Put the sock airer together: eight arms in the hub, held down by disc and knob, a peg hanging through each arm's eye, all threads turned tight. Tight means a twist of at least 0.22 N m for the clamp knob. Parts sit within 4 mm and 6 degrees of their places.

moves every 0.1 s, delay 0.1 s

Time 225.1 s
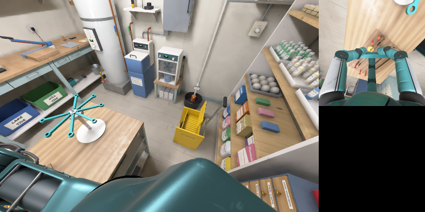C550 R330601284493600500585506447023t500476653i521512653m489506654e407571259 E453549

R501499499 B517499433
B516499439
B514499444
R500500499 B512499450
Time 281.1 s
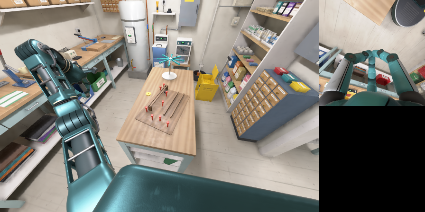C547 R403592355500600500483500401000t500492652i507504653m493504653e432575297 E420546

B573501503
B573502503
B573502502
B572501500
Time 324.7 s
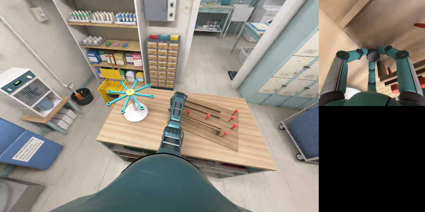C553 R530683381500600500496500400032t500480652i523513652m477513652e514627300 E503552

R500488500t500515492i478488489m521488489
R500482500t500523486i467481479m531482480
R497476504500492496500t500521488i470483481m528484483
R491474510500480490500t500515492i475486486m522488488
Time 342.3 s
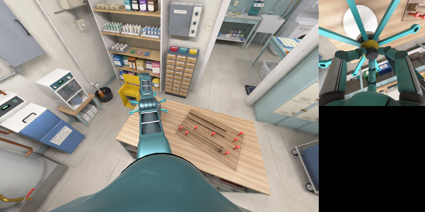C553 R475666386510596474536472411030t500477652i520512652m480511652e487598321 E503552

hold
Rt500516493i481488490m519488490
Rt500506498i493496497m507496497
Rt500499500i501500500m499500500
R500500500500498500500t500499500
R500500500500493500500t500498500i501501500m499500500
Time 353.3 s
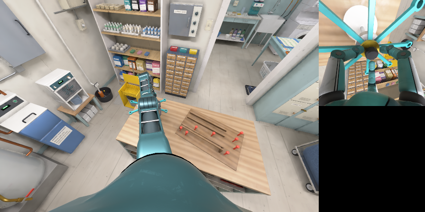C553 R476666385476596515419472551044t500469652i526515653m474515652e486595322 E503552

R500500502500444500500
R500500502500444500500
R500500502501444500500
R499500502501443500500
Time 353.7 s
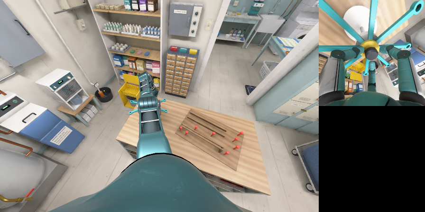C553 R476665386473596492408471475044t500469652i526515653m474515652e486597321 E503552

R498500502501444500500
R498499502501445500500
R499501501500448500500
R499501501500455500500
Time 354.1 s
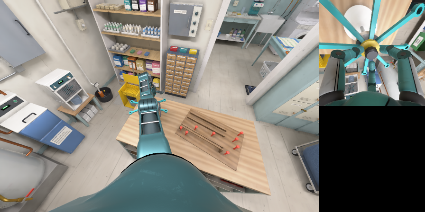C553 R476665386485596476448472419044t500469652i526515653m474515652e486598320 E503552

R499500501501468500500
R500500501501480500500
R500500500500491500500
hold
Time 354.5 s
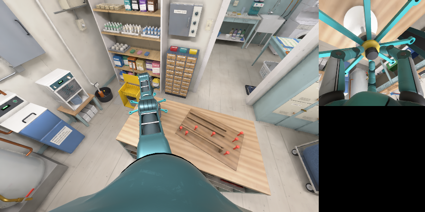C553 R476666386499596472494472404044t500469652i526515653m474515652e486599320 E503552

R500500500500500501500
hold
hold
Rt500503500i497498500m502499500
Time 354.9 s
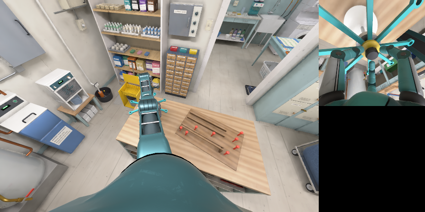C553 R476666386498596472496472404044t500469652i526515653m474515652e487599320 E503552

Rt500505500i495497500m504498500
R500500499t500505500
R500500499500501500500t500505500i495497500m504498500
R501500500500507500500t500505500i495497500m504498500
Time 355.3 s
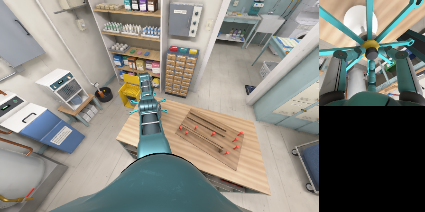C553 R476666386498596472496472404036t500474653i522513653m477513652e487599320 E503552

R501500500500516500500t500500499i499500500
R501500499499530500500t500502499i497498499m501499500
R501501498499543500500t500509496i487493494m511494495
R501500499500551499500t500518493i478487488m520488489
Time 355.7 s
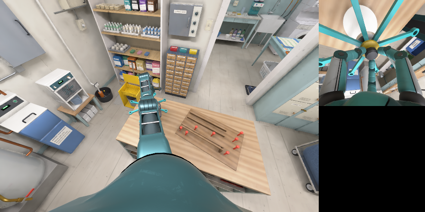C553 R476666386487596474457471414031t500476652i520512653m479512652e487598321 E503552

R501500499500555499500t500522490i473484483m526485484
R501500499500556500500
R501501498500556500500m523486486
R500501498500556499500t500521490
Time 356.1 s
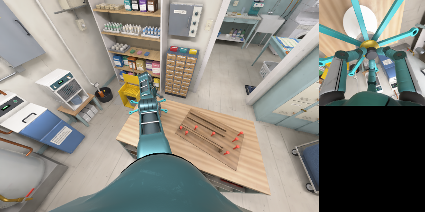C553 R476666386472596492408471472027t500477652i519511652m482511651e486598321 E503552

R500501498499557499500
R499501498499557500500
R499501498499557500500
R498501499499556500500
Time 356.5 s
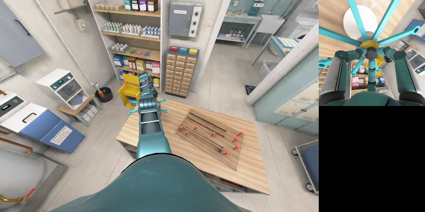C553 R476666386475596512413472541027t500477652i519511652m482511651e486597321 E503552

R498501499499555500500
R498501499500554501500
R498501500500553501500
R498501500500553501500
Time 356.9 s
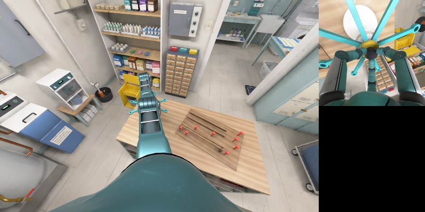C553 R476666385494596528478471593027t500477652i519511652m482511651e486596321 E503552

R498501501499553501500
R498501501499554501500
R498501501500555501500
R498501502500556501500i476484485m522487487
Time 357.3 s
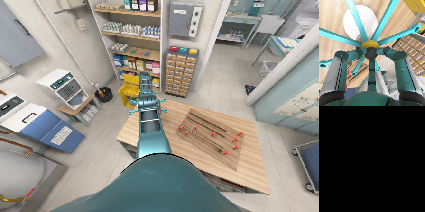C553 R476666385516596524551471581027t500477652i519511652m482511651e486596321 E503552

R499501502500557501500i476484485
R499501502501557501500i476484485
R500501503501557501500i476484484m521487487
R500501503501556501500i476484484m521487487
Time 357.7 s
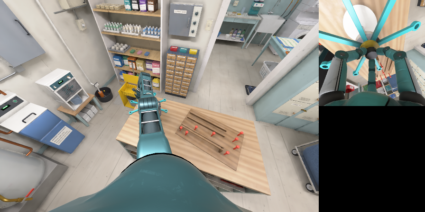C553 R475666385529596504594471516027t500477652i519511652m482510651e487597321 E503552

R501501503501557501500i476484484m521487487
R501501502501557501500i476484485m521487487
R501501502501556500500i476484485m521487487
R501501502500551500500t500522489i477484485m521487487
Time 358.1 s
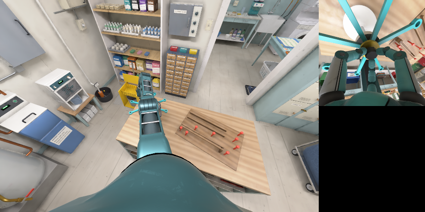C553 R476666385522596482575471441027t500477652i518511652m482510651e487598320 E503552

R501501502501545500500i477484485m521486487
R501501501501533500500i477484485m521486487
R501501501501521500500i477484485m521486487
R500501501501510500500i477484485m521486487
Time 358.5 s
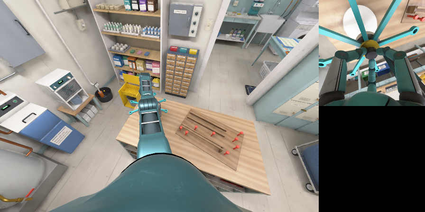C553 R475666386511596474538472412027t500477652i518511652m482510651e487598321 E503552

Ri477484485m521486487
Ri477483485m521486487
Rt500519491i480485488m518488490
Rt500512495i488490494m511492495
Rt500504498i496496498m504497498
Rt500499500i500500499m500500499
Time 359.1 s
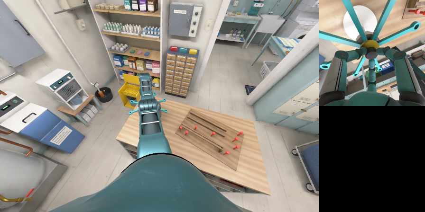C553 R475666386510596474535472411029t500476652i519511652m481511651e486598321 E503552

Rt500499500i501500500m499500500
R500502500500499500500t500499500i501501500m499501500
R500501500500493500500t500498500i501501500m499501500
R499501500500485500500t500495500i505503500m496502500
R499501500500470500500t500495500i506503500m494503501
R499500499500457500500t500497500i505503500m493504501
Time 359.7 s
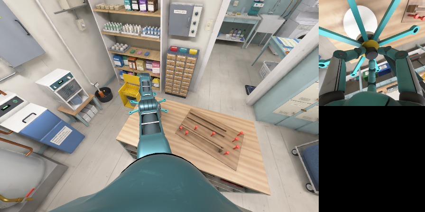C553 R475666386515596476549472418037t500472652i523513652m478513651e486599320 E503552

R499499499500449500500m497502501
R499500498500445501500i501500501
R499499498499444501500
R500500497499444500500
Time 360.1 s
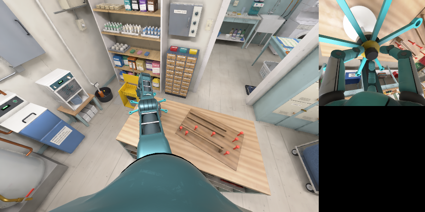C553 R475666385527596493592472474045t500470652i527515652m473515652e487598321 E503552

R501499498500443500500
R501500498500443501500
R501499498500444500500
R502499498500444500500
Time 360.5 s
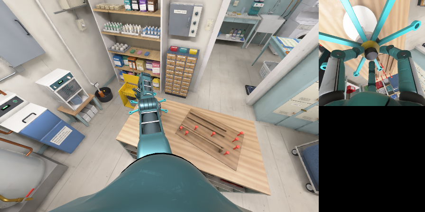C553 R475666385525596513586472543044t500470652i527515653m474515652e487597321 E503552

R502500498499445500500
R502499499499445500500
R501499499500446500500
R501500499500447500500
